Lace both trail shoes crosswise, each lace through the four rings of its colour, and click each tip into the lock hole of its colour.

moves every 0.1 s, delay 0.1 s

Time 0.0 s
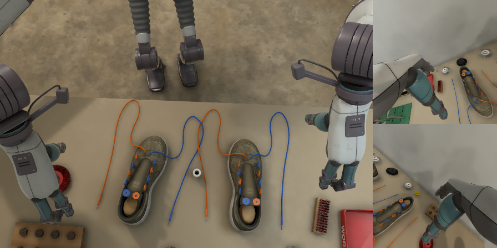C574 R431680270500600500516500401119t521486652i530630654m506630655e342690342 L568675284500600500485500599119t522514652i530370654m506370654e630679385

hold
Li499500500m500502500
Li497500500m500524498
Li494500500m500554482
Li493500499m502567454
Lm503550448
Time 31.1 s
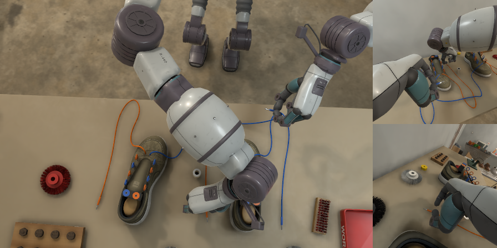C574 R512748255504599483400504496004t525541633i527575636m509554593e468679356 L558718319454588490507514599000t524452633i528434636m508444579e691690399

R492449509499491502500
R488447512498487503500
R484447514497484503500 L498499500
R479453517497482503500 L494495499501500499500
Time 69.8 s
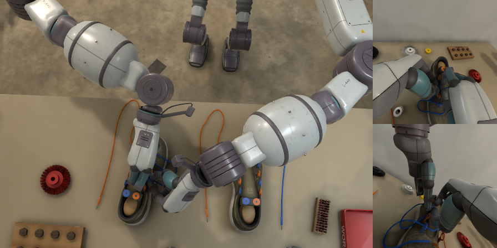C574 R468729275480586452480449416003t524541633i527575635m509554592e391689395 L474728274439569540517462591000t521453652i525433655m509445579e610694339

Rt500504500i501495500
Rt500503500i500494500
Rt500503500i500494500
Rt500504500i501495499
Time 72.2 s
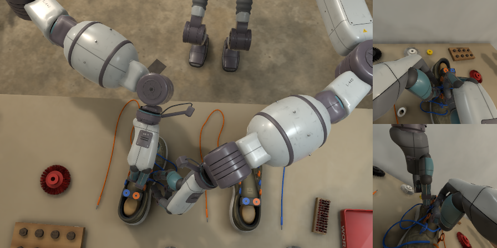C574 R467728276480586452480449416000t524548633i528565636m509555579e391688395 L477727273439569539517463591003t521459653i524425655m509446593e612694340

R494496502502499504500 L508496496e504498501
R493496502502499504500 L508496496e504499501
R493497501502499504500i501494496m500501500 L508496496e504499501
R494497501502499503500 L506496497e503499501
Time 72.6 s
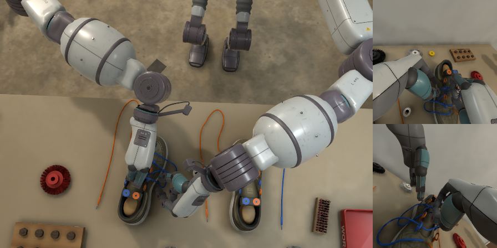C574 R465727276476586454484450415000t524548633i528565636m509555579e390685396 L481725271439569539517463591003t521459653i524425655m509446593e613693340

R496498501502499502500t501507497 L504498498e501499500
R498498501501499501500i501493496 L503498498
hold
Rt501507496
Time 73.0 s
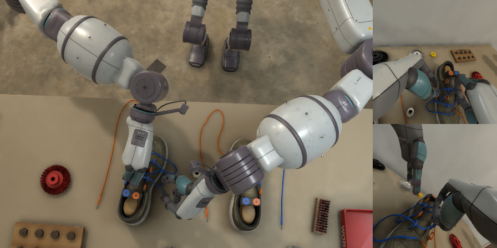C574 R463726277474586456487452413000t524548633i528565636m509556579e390684397 L483724270439569540517463591003t521459653i524425655m509446593e614692340

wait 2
Rt501508496
R499500500i502492495
R498499500
R497498501
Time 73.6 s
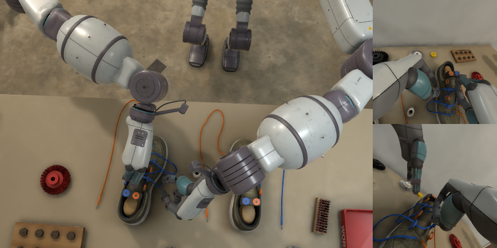C574 R463726277474586456487452413000t524548633i528565636m509556579e390684398 L483724269439569540517463591003t521459653i524425655m509446593e614692340

R495496503
R493495504
R492494503 L500499501
R493494502500499498500 L499497502497500500500
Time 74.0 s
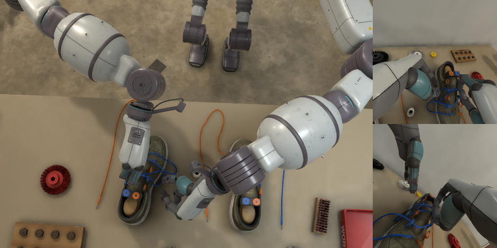C574 R461724278474586456487452413000t524548633i529565636m509556579e388683399 L483724269439569540517463591003t521459653i524425655m509446593e614692340

R494494500501498493500 L497493504491499498500
R495494498501497488500 L495488506486498496500
R495495496501495484500 L493483509482497495500
R496496495501494482500t502509495i501491495 L492482510479497495500e508474505
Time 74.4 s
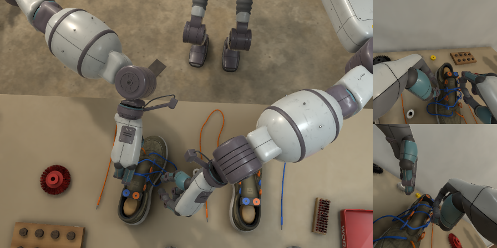C574 R459722278483588456485454413000t524548633i529565636m509556579e385684404 L482721270441575530515473595003t521459653i524425655m509446593e616689341

R497495494501494481500 L492482510478497494500
R497496494501495480500 L492482510478497494500
R497497494501495480500 L491483509478498494500
R497498494501494480500 L491484509478498494500
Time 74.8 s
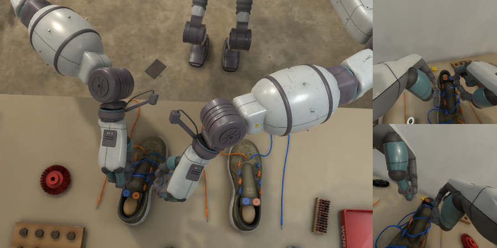C574 R458720276508590457481459411000t525548633i529564636m509556579e380688410 L479714273446584505510500600003t521459653i524425655m509446593e619679343

R497498494501494481500e493506511 L491485510479497494500e494487501
R497497494501494481500 L491484510479497495500e491489500
R497497494501495482500 L491485509480498495500e491491500
R498499495501496485500 L491491506483498496500e490496498
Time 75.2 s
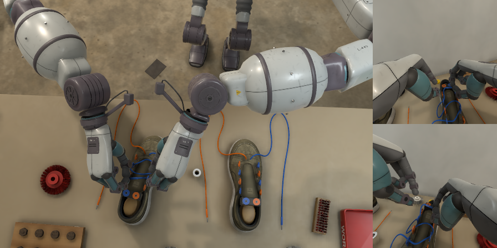C574 R459719273540583462478468408000t525548633i530564636m509556579e377691414 L475706276454584471507536593003t521459653i524425655m509446593e616673343

R499500496500497490500 L490499501488498497500
R499500498500498494500 L489507498494499498500
R500499499 L489510496
L490511496
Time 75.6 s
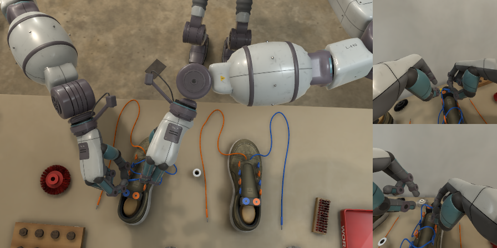C574 R459718272555576465478473406000t525548633i530564636m509556579e376693415 L471705277459579455507552585003t521459653i524426655m509446593e611673342

L492508497
L495506498
hold
hold
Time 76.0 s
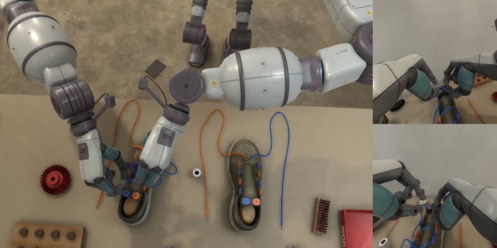C574 R459718272555576465478473406000t525548633i530564636m509556579e376693415 L468708276459579455507552585003t521459653i524426655m509446593e608676341

hold
L498501500499499499500
L496502499498498497500e491493500
L493504499498497495500
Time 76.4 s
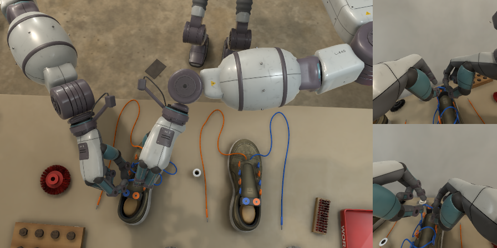C574 R459718272555576465478473406000t525548633i530564636m509556579e376693415 L467709276460579454507553585003t521459653i524426655m509446593e607676341

L492504499498496494500
L492507500499496495500
L494504498499497497500
L497504498499499498500
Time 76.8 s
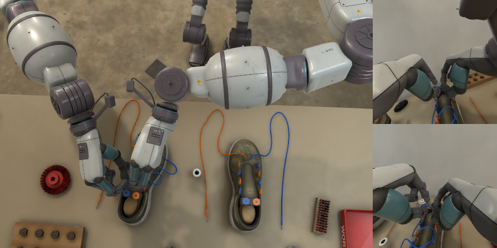C574 R458718272555576465478473406000t525548633i530564636m509556579e377692416 L464711275468581450507554584003t521459653i524426655m509446593e600673340

hold
L500501499
hold
hold
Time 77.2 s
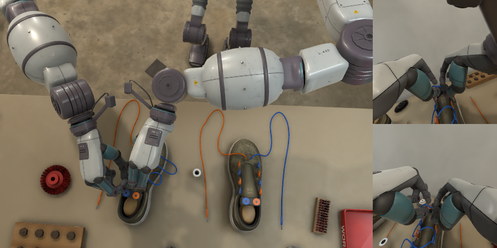C574 R459718272555576465478473406000t525548633i530564636m509556579e377692415 L464712274469581449507555583003t521459653i524426655m509446593e598673340

hold
Lt500499500i500503500
Lt500496500i501506500
Li501506500
Lt500496500i501506500
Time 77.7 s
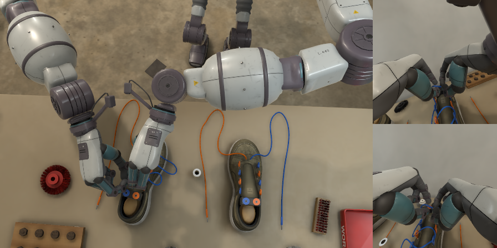C574 R459718272555576465478473406000t525548633i530564636m509556579e377692415 L464712274469581449507555583002t521459653i524427655m509446593e598673340

Lt500496500i500505500
Lt500498500
Lt501496499i501506498m500500499
Lt501491497i502511496m500500496
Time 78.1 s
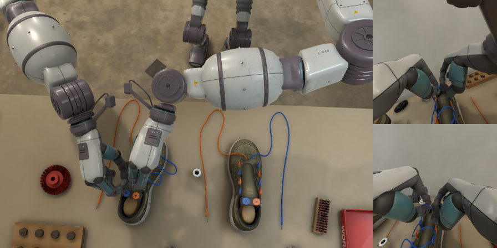C574 R459718272555576465478473406000t525548633i530564636m509556579e377692415 L464712274469581449507555583000t521455654i524432656m509446593e598673340

Lt502483495i503517494
L500500501t502482495i503517494m500500496
Lm500500496
Rt503510495i500492495 Lt502481494m500500496
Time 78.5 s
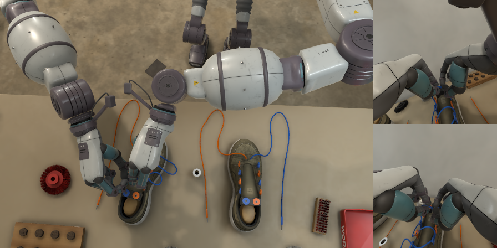C574 R459718272555576465478473406000t525548634i530564636m509556579e377692416 L464712274469581449507555583000t521456654i525436655m509446589e598673340

Lm500500496
hold
Rt503508496i501494496 Lm500500496
Rt501503499i501498499
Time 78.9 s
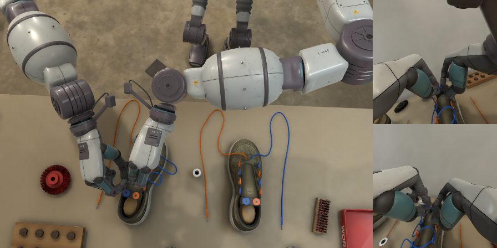C574 R459718272555576465478473406000t524548634i528564636m509556579e377692416 L464712274469581449507555583000t521456654i526436655m509446584e598673340

Rt500499500i501500500 Lm500500496
Ri500501500
Rt500499500 Lm500499498
Rt500499499i499502500
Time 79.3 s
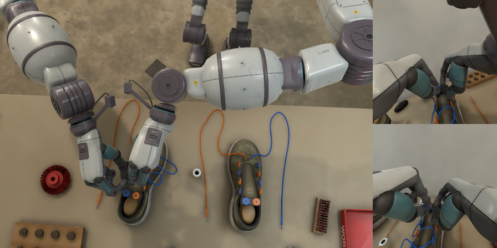C574 R459718272555576465478473406000t524547634i529564636m509556579e377692416 L464712274469581449507555583000t521456654i526437655m509446580e598673340

Rt501497499i500504500
Rt500493500i499508500m500499504
Rt501490500i499509500m500498508
Rt500494500m500498509
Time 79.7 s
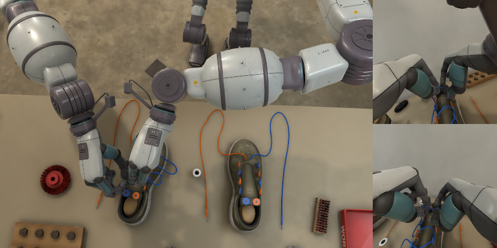C574 R459718272555576465478473406000t524543633i528569636m509556579e377692415 L464712274469581449507555583000t520456654i526437655m509445579e598673340

Rt500499500m500499509
Rt500503500
Rt500504500m499501504
R498500501
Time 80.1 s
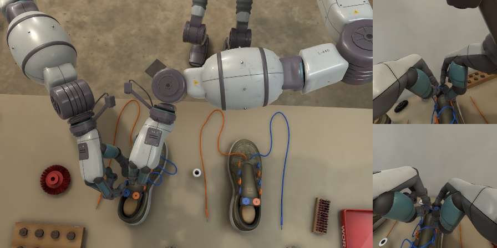C574 R459718272555576465478473406005t524539634i527575636m509554590e377692415 L464712274469581449507555583000t520456654i526437655m509445579e598673340

R495500501t500501500
R491502502m500500501 L500502500500500501500
R487504503500501499500 L501504499501501502500
R485508504 L502507498501502503500
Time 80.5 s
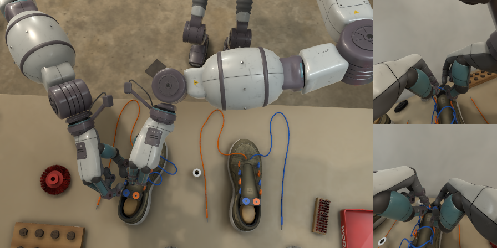C574 R457718272555576465478473406003t524541633i527575636m508555592e376692417 L464712274469580449507555583000t520456654i526437655m509445579e598674340

R485512504501500499500 L503509498501503504500
R485514504501500498500 L502512498502503504500
R486513503 L502511497502503504500
R490510502500501499500 L501510498501502504500e508508500
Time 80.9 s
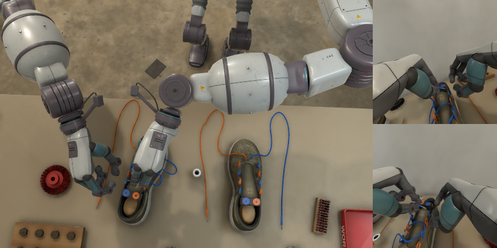C574 R450723274557575465476474406003t524541633i527575636m508554593e374695421 L465716274463580452507553584000t520456654i526437655m509445579e602678339

R496507501 L501510499
R500504500 L500508500500501501500
R501502499 L499506500
L499503500
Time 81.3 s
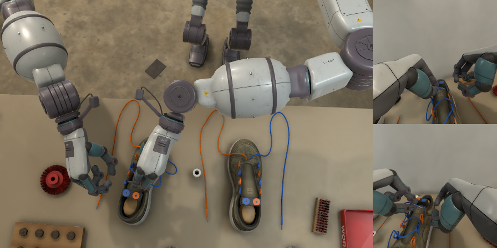C574 R448726274557574465475474407003t524541633i527575636m508554593e373696422 L465720273459579454507553585000t520456654i526437655m509445579e604682339

R501500500
L500500500
hold
hold
R501501500498499499500 L500501501498499501500
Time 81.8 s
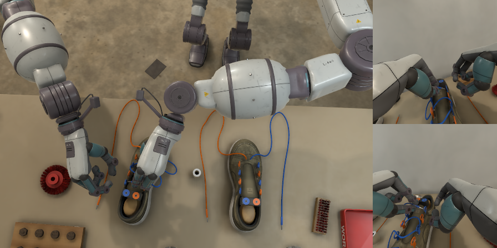C574 R448726274557574465475474407003t524541633i527575636m508554593e373696422 L464721273459579454507553585000t520456654i526437655m509445579e604682339

R502502500495498499500 L499501502496497501500
R503504499492498499500 L498502503493495501500
R504504498491498498500 L496502503492495502500
R504504498493498498500 L494503502494496502500
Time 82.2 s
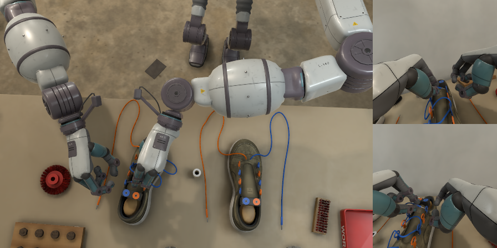C574 R449727274559570460477467408003t524541633i527575636m508554593e373699423 L464721274460574447502559581000t520456654i526437655m509445579e602684339

R505503498496499499500 L493504500497498501500e490501499
R506503498 L492505500e490500499
R507502497 L492504500
R507504497500500500500 L494505500
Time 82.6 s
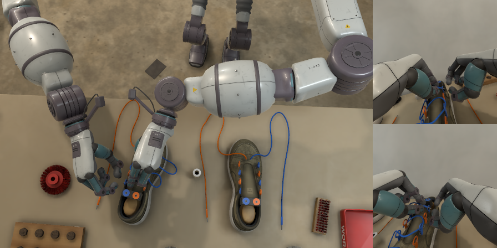C574 R452728273560567457478462410003t524541633i527575636m508554593e373702423 L461722274460572443499562578000t520456654i526437655m509445579e598686338

R506503497 L495502499
R505502498
R503501499
hold
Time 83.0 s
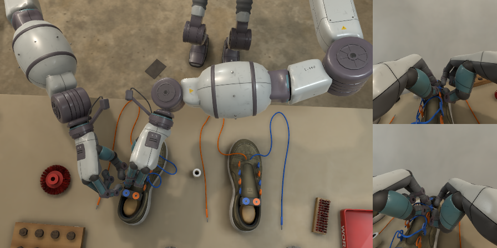C574 R454729272561567457478462410003t524541633i527575636m508554593e374704421 L459723274460572443499562578000t519456654i526437655m509445579e596688338

R501500500
hold
R500500500
Rt500502500i500497500
Rt500505500i500494500
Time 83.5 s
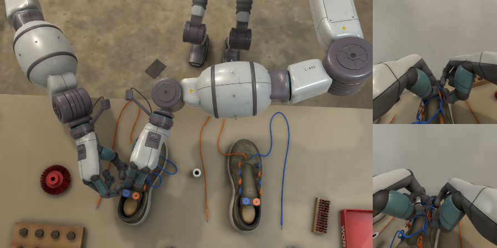C574 R454729271560567457478462410003t524541633i527575636m508554593e374704421 L459723274460572443499562578000t519456654i526437655m509445579e596688338

hold
Rt500504500i501494500
Rt500504500i501494500
hold
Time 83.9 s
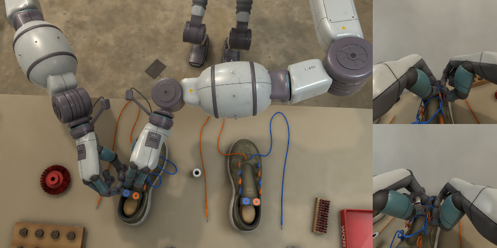C574 R454729271560567457478462410000t524546634i527569636m508554593e374704421 L459723274460572443499562578000t519456654i526437655m509445579e596688338

Rt500504500i500497499
Rt500500499i500497498
Rt501502498i501495497m500500499
Rt500502498m500500496
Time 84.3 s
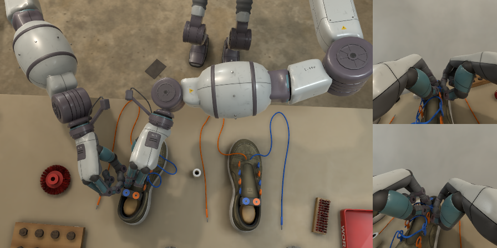C574 R454729272561567457478462410000t524549633i528566636m508554593e374704421 L459723274460572443499562578000t519456654i526437655m509445579e596688338

Ri501496498
Rt500504498m500500496
Rm500500496 Lt500502499i500499500
Rm500500496 Lt502503499
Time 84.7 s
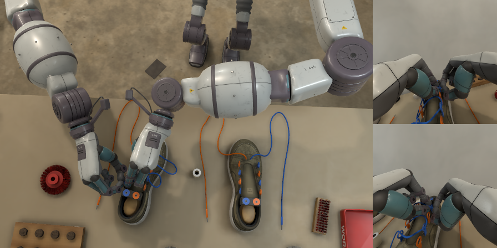C574 R454729271560567457478462410000t524548633i528565636m508555588e374704421 L459723274460572443499562578000t519456654i526437655m509445579e596688338

Rm500500496
Lt503503499i500499500
Rt501504498m500500496 Lt502505499
Lt502507500
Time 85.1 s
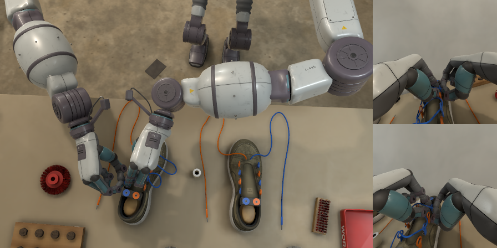C574 R454729272561567457478462410000t524548633i528565636m508555584e374704421 L459723274460572443499562578000t520461653i526439654m509445579e596688338

Rm500500496 Lt501511501
Lt501505501i500501499
hold
Rm500501499 Lt502502501
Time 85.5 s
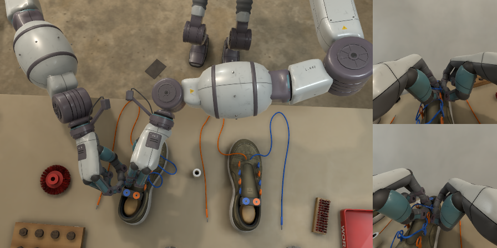C574 R454729272561567457478462410000t524548633i528565636m508555580e374704421 L460723274460571442499562578002t520466653i527442653m509445579e596688338

Rt502506497i501495498 Lt503501501
Rt502507496i501494497 Lt503500501
Rt502508496 Lt503501501
Rt502509496i501493496 Lt503502501
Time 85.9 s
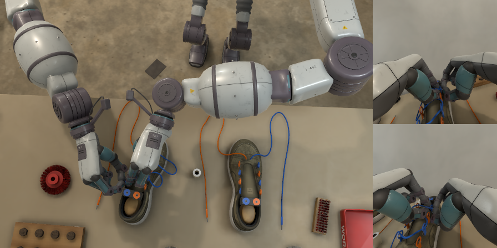C574 R455729272560567457478462410000t524548633i528565636m508556579e374704421 L460723274460572442499562578001t520465653i527443653m509445579e596687338

Rt502510495i501492495 Lt503505501
L498502501500500500500t503507501
L498501502t503509501
L499500504t503511501
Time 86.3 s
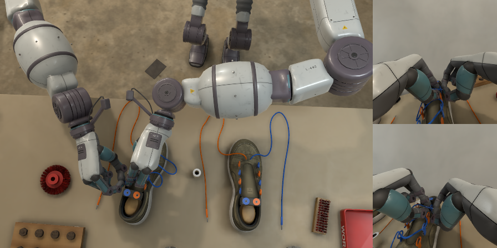C574 R454729272560567457478462410000t523548633i528564636m508556579e374704421 L460723273460571442499563578002t520466653i527443653m509445579e596687338

L501497507t503510501
R499500500 L503495509t504509501i500498501
R497500500501502503500 L504493510499500500500t505505501
R495499501502503505500t502507496i501495497 L504492509t505500501e505493501
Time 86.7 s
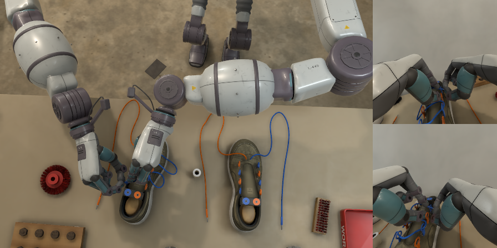C574 R454729271560568457478462410000t524548633i528565636m508556579e374704421 L461721276461571442499563578009t520474654i527444652m509445579e597687338

R494499502502504507500t502505498i501497499e500493500 L505492507t505495501e506491501
R493499502503505508500 L506492506t503493500
R493499501503505509500 L506492505t500492499
R493501501504505509500t501505497 L506493504t498495499
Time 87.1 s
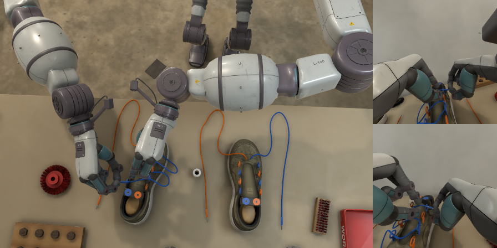C574 R451729272551574456477463410000t524548633i528565636m508556579e374702421 L463718279460571442499563577007t525471655i527442653m509445579e600684339

R493500501503505508500 L504495503
R495499501502504506500 L503496502t499498499
L502498501
hold
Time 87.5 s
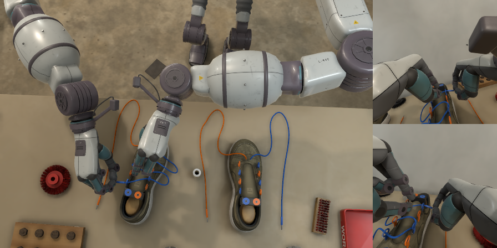C574 R448729272539581456474464410000t524548633i528565636m508556579e374700420 L465716280460571442499563577002t523465654i527442653m509445579e602683339

R500501500501500501500
hold
hold
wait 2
R498500500 Lt498492500i497485502m500501514
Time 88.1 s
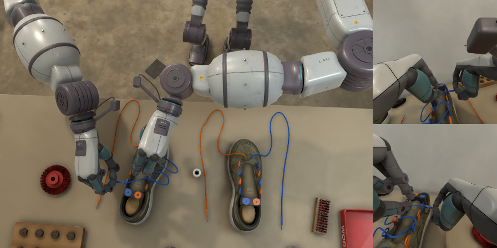C574 R448730272538582457475465410000t524548633i528565636m508556579e375699419 L465716280460571442499563577001t523465653i527442653m509445579e602683339

R496501500 Lt498494500i496480503
R494501500 Li497484502
R492500500 Li499494500
R490498499501500502500
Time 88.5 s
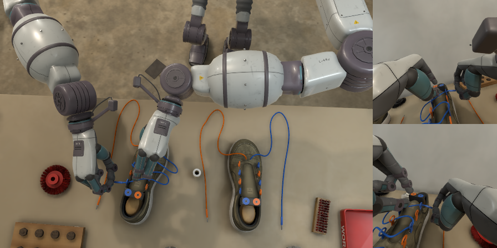C574 R446730272538582457475465410000t524548633i528565636m508556579e374699420 L465716280460571442499563577004t521459653i523424656m509446592e602683339

R490495497502499504500
R492491495505498508500
R493489493508498512500
R495486492509498515500
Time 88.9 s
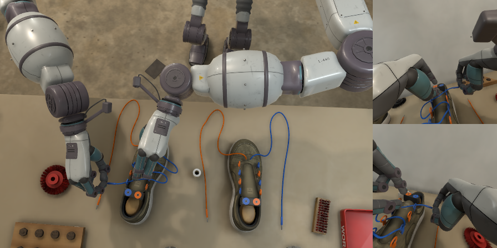C574 R441727271531587462479467408000t524548633i528565636m508556579e375696419 L465716280461571442499563577003t521459653i524425655m509446593e602683339

R495485491509498516500t502506496i500496498 L501500500501501500500
R493485491508498515500t502507495i500495497e513477481 L502498499502502499500
R493485492507497513500t502508495i501494497e513479482 L503494498504502499500
R491484492505498511500t502509495e510483487 L506489495508505499500e513488504
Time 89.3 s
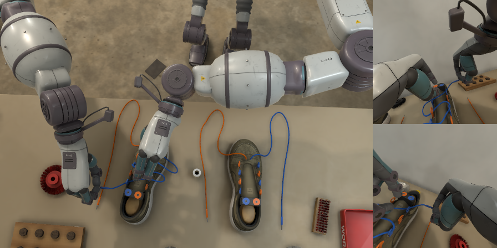C574 R438722268512596474489476404000t525548633i528565636m508556579e380687411 L466715280460573444501562579003t521459653i524425655m509446593e603683339

R489483492502498508500e508486492 L510484493512508500500e520483506
R488483492501498507500t501506497i500497499e506488493 L513481491514509500500e522480508
R488484491501499506500t501505497e506491493 L513481491515510499500e521478509
R488485491500499506500t501506496i500496498 L513480490516510499500
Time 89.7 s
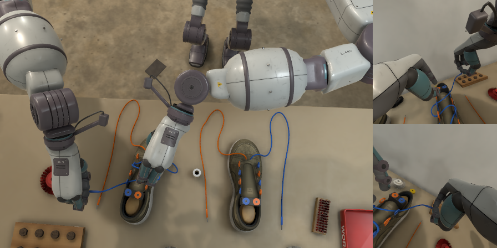C574 R433715265501598478495478402000t525548633i528565636m508556579e383680407 L470709277456581462511547588003t521459653i524425655m509446593e610676341

R488485492500499506500t501505497i501497499 L512480491516509500500
R491487497501500501500 L507481494513508501500
R496490503502501495500 L500483498510506501500
R500494511504503487500i500497498 L490487502507503502500e492492500
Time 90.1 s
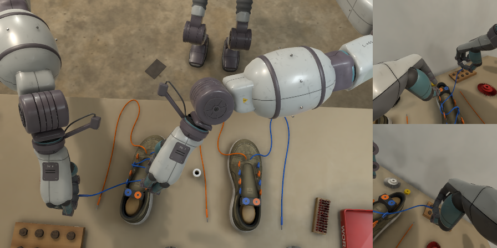C574 R428709262498598480496480402000t525548633i528565636m508556579e385677404 L473701275453587486523528593003t521459653i524425655m509446593e616669344

R503498517505505480500 L481489506505500503500e486494498
R505500521506506476500t501505497i500496497 L477491509503498504500e484497497
R507500523506506475500t501506497i501495497 L477491509502497504500e486497498
R507501523507506475500t501507497i501494497 L478492509502498504500e484499497
